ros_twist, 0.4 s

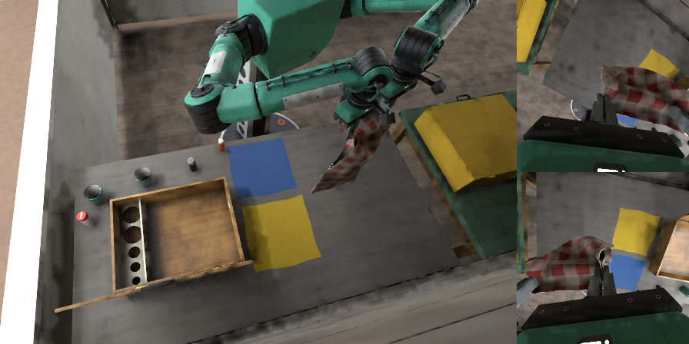R 562 -186 437, 12 0 -99, 2 -100 0, 4. L 560 -41 435, 11 1 -99, 2 -100 0, 2. Base. Camera 791 -681 1092, -35 30 -89, 56 83 6

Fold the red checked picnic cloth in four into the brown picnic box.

right_twist: {linear: {x: 0.044, y: -0.124, z: 0.119}, angular: {x: 0.01, y: -0.02, z: 0.33}}
right_gripper: {position: 0.004}
left_twist: {linear: {x: -0.003, y: -0.125, z: 0.116}, angular: {x: 0.01, y: -0.03, z: 0.32}}
left_gripper: {position: 0.003}
cmd_vel: {linear: {x: 0.000, y: 0.000}, angular: {z: 0.000}}
